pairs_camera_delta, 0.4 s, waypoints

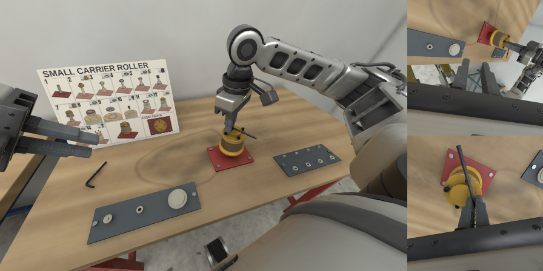R 77 -24 408, 0 72 70, -60 56 -57, 4. L -211 18 244, 63 28 73, 63 -73 -26, 23. Base. Camera 423, 0 -72 -70

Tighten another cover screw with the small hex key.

R: position x=-3 y=+2 z=-1 rotation rx=+0.0 ry=+20.1 rz=+19.7 grip=-4 | L: position x=+0 y=+0 z=+0 | base forward=+0 left=+0 turn_left=+0.0
